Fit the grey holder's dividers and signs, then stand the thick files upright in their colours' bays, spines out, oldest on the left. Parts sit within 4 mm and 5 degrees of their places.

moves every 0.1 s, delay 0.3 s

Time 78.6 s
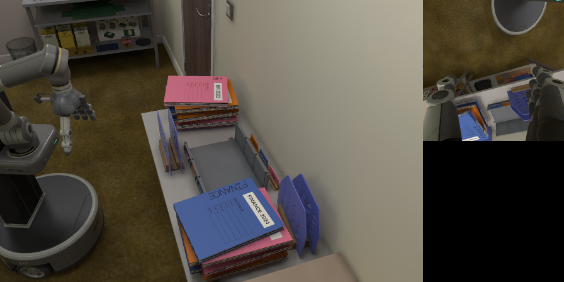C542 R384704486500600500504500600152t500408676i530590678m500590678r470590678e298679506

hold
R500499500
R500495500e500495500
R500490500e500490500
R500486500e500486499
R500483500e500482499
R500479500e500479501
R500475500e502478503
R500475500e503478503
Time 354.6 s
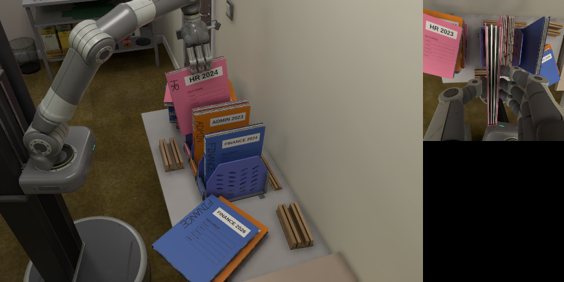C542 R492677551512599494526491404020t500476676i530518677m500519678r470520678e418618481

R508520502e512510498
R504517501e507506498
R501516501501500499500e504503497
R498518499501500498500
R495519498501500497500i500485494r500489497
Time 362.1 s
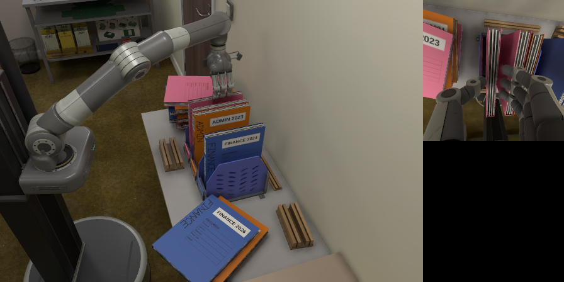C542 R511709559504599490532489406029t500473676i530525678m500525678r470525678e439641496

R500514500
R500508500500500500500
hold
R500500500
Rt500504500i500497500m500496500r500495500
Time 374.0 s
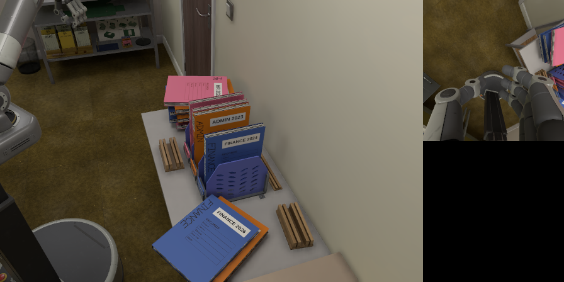C542 R337675653510599496595490471031t500472676i530526678m500526678r470526678e347608558

B567504555
R499500499 B566504554
B564504552
B560504548
B555503543
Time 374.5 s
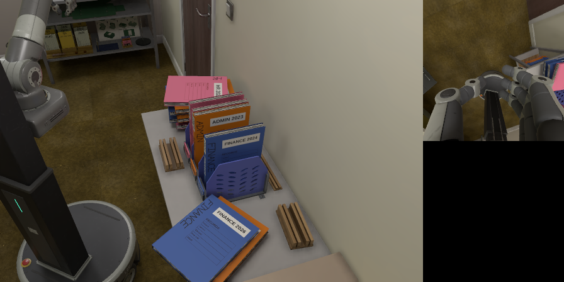C542 R316675687511599498599489491031t500472676i530526678m500526678r470526678e345608596

R500499499 B549503537
B543502532
B536502526
R501499499 B528502521
B518501513
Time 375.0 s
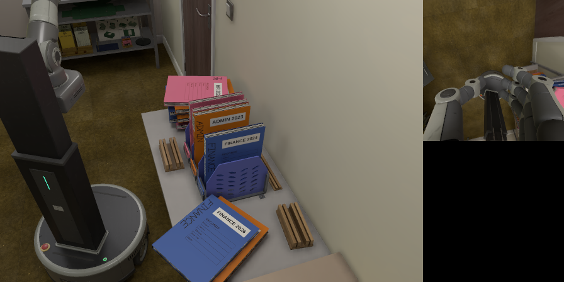C542 R291675712511599500599489510031t500472676i530526678m500526678r470526678e336608628

R502498499 B509501505
B502501500
B500501493
R499500499 B500501483
B500501472
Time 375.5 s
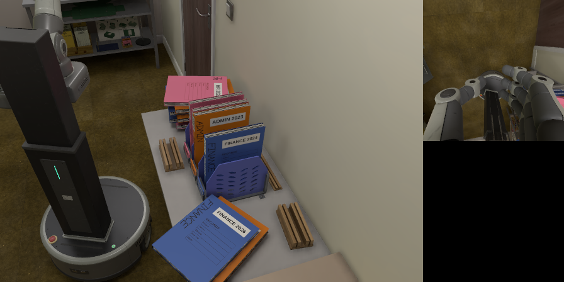C542 R281675722511599501598489517031t500472676i530526678m500526678r470526678e332608641

R503501501500501500500 B500501462
B500501454
B500501446
R501499500 B500501440
B500501434
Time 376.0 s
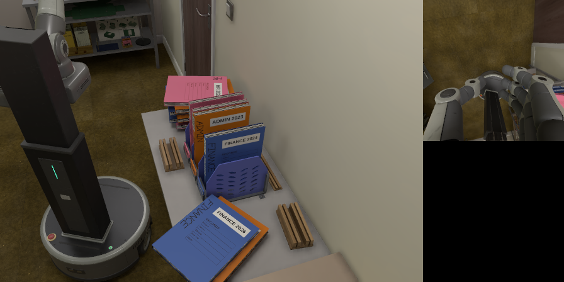C542 R296675726511599500599489508031t500472676i530526678m500526678r470526678e340608642

B500501429
R501500500 B500501425
B501501423
B501501422
B500501422
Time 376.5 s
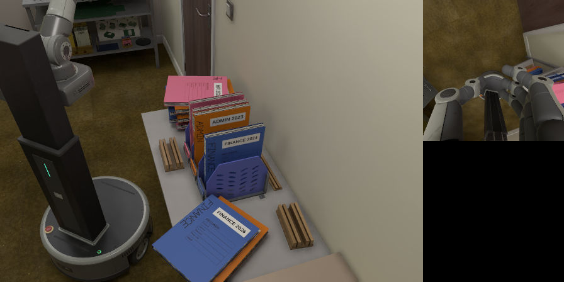C542 R340675732511599497598489483031t500472676i530526678m500526678r470526678e362607639

B500501423
B501501427
B501501430
B501501435
B501502442
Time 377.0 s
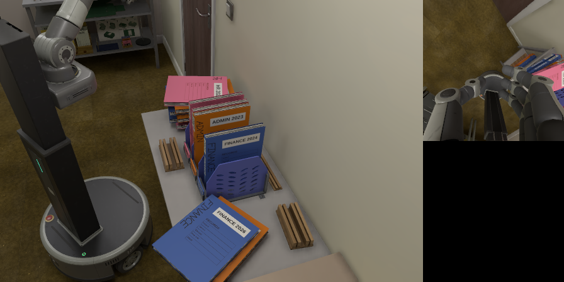C542 R395675723509599494589489455031t500472676i530526678m500526678r470526678e388608629

B501502449
B501502457
R499500501 B501502465
B501502474
R498500500 B501502484
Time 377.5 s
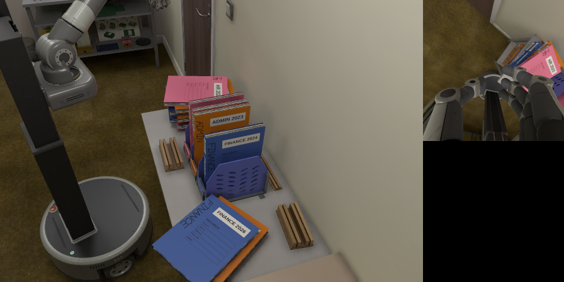C542 R436675705508599492575489435031t500472676i530526678m500526678r470526678e406608615

R498500501
hold
hold
hold
R500499499
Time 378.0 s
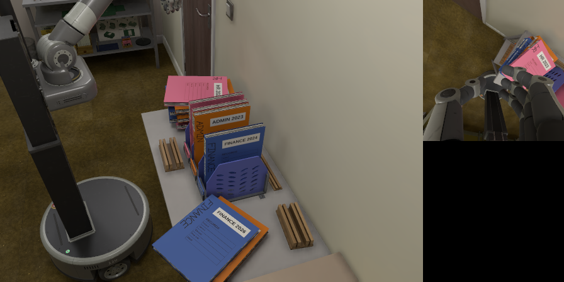C542 R449675697507599492569489429031t500472676i530526678m500526678r470526678e412608609

hold
hold
hold
R500497486499500499500t500498500i500502500m500501500r500502500 B500500500
R500493472498500498500m500502500
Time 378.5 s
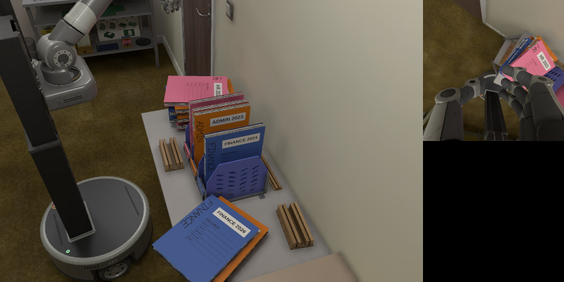C542 R448675697507599492569489429031t500472676i530526678m500526678r470526678e412607610

R499489458497499497500
R499489451497499497500t500499500r500502500
R499490448498499497500r500501500e492469455
R499490448498499498500t500499500i500501500r500501500
R500492447499500498500
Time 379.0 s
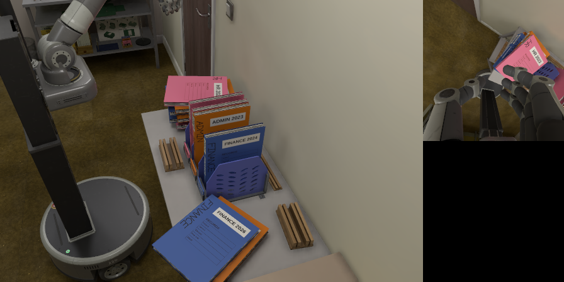C542 R448672684511599489570484430035t500470676i530528678m500528678r470527678e411599600

R500495448499500498500t500499500m500501500r500501500
R500498447498500498500
R502501447498499498500e472479467
R504504447499500498500e471482470
R506506448499500498500t500499500i500501500m500501500r500501500
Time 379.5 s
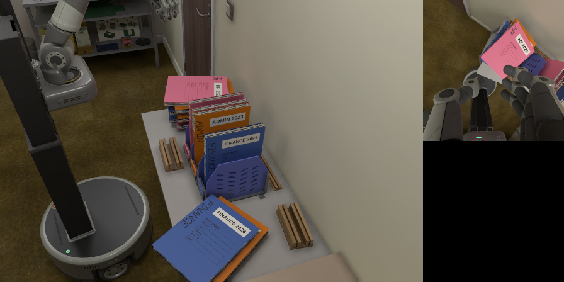C542 R448668654517598487569479431036t500469676i530529678m500529678r470529678e402582575

R507508449498500499500
R507510449498500499500t500499500i500501500
R509511449t500499500i500501500
R510511449499499500500t500499500i500501500m500501500r500501500
R510512450500499500500
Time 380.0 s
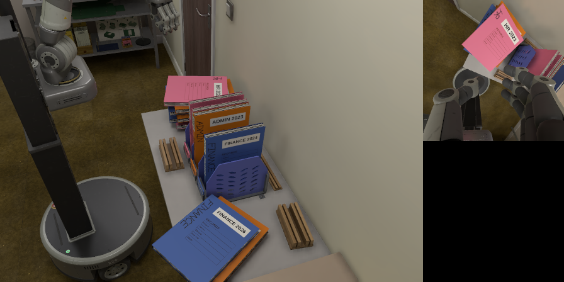C542 R451671625520597485569475432038t500468676i530529678m500530678r470530678e384572561

R511513450501498499500t500499500i500501500
R511513450501498499500
R510514450501498499500t500498500i500502500m500501500r500501500
R510515450502498499500i500501500
R509516450502498498500i500501500m500502500r500502500
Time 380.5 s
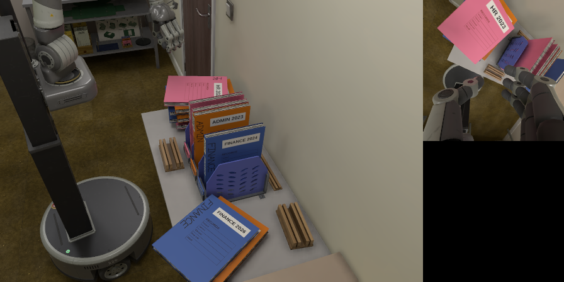C542 R457678597522597487571475434040t500467676i530531678m500531678r470531679e368569559

R508517450502498497500
R507519451501499497500t500499500i500501500
R506520452501499496500
R505521452501499496500
R502522452500500496500
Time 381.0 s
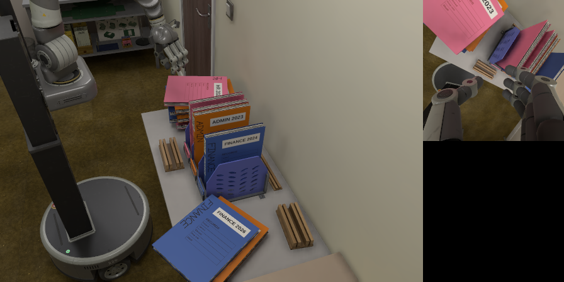C542 R463688569525596492572475436043t500466676i530532678m500532678r470532679e363568558

R501523453499500496500t500499500i500501500m500501500r500501500
R501523453499500495500
R500524453499500495500t500498500i500502500m500502500r500502500e514504476
R499524453499500495500
R499525452498501495500
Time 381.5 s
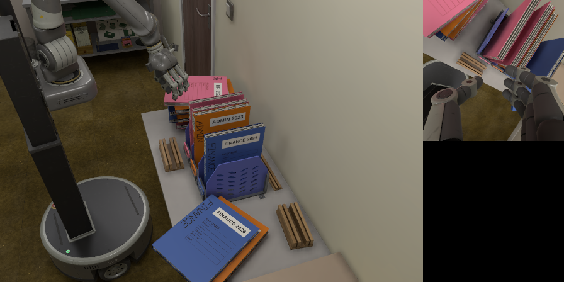C542 R465700542532594493571471436045t500465676i530533678m500533678r470533679e369569552

R499526454498501495500
R499526455498500494500t500499500i500501500
R499527454498500493500
R499528455498500493500
R500529456498500493500
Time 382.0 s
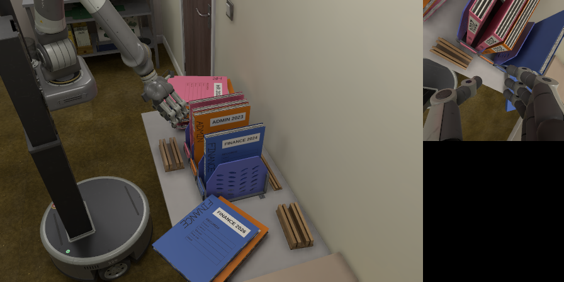C542 R465714516541591491568463437048t500463676i530535678m500535679r470535679e378572537

R500530457497500493500
R501532458496501493500
R501533460496501493500
R502535461495502493500
R503537462493502493500
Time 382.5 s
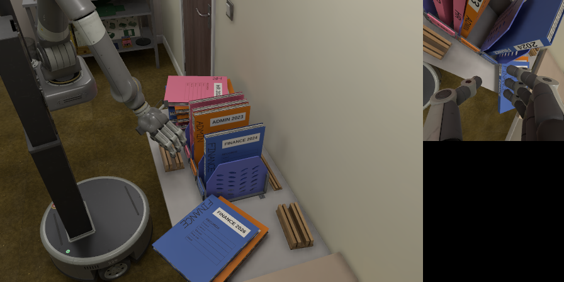C542 R465730491552584488563452439049t500463676i530535678m500535679r470535679e388582517

R505538464491503495500
R506539467490504496500
R507541469487505497500
R509542469485506497500
R512541472484507498500
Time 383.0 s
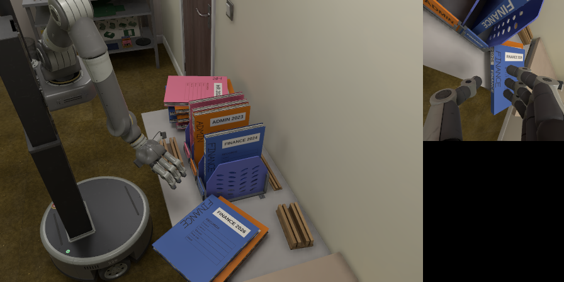C542 R467750469561576476554438443049t500463676i530535678m500535679r470535679e401600499

R513539476484507498500
R513532483487506498500
R512523488491504498500
R508512494495502498500
R504505499
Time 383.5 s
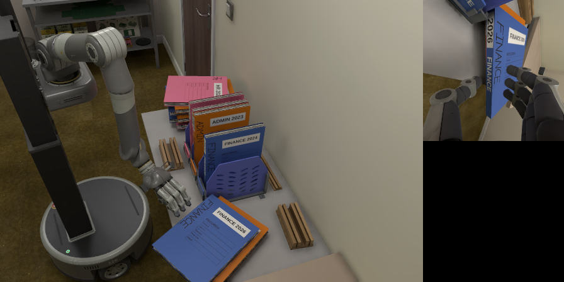C542 R472772453560563450546422457049t500463676i530535678m500535679r470535679e422628496

hold
hold
hold
R501500501
hold
